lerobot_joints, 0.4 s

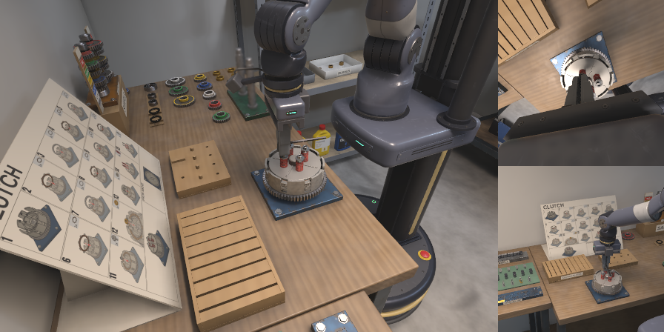R joints -26 28 91 0 60 35, 445 187 1000, 1 0 -100, -16 -99 -1, 4. Torso joints 525. Base. Camera 635 631 1344, -20 -75 -63, -95 31 -8
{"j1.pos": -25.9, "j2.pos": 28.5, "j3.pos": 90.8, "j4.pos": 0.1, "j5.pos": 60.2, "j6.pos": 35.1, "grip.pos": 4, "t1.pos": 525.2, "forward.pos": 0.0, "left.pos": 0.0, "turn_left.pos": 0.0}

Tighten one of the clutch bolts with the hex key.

{"j1.pos": -25.5, "j2.pos": 28.5, "j3.pos": 91.2, "j4.pos": 0.3, "j5.pos": 59.8, "j6.pos": 65.1, "grip.pos": 0, "t1.pos": 525.0, "forward.pos": 0.0, "left.pos": -0.1, "turn_left.pos": 0.0}
